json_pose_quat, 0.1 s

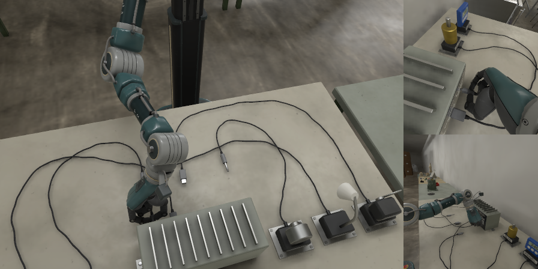R 651 -351 40, 42 18 -89, -15 -95 -26, 2, tips 17 34 106, 20 57 108, 6 45 63, -10 43 56, -22 42 51. Base. Camera 897 -362 807, -49 24 -84, 35 93 6
{"arm": {"position": [0.651, -0.351, 0.040], "rotation": [0.114, -0.966, 0.104, -0.207], "gripper": 0.002, "thumb": [0.017, 0.034, 0.106], "index": [0.020, 0.057, 0.108], "middle": [0.006, 0.045, 0.063], "ring": [-0.010, 0.043, 0.056], "little": [-0.022, 0.042, 0.051]}, "base": [0.000, 0.000, 0.000]}

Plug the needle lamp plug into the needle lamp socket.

{"arm": {"position": [0.654, -0.350, 0.041], "rotation": [0.114, -0.966, 0.108, -0.207], "gripper": 0.000, "thumb": [0.021, 0.055, 0.093], "index": [0.023, 0.037, 0.094], "middle": [0.007, 0.045, 0.063], "little": [-0.021, 0.042, 0.052]}}
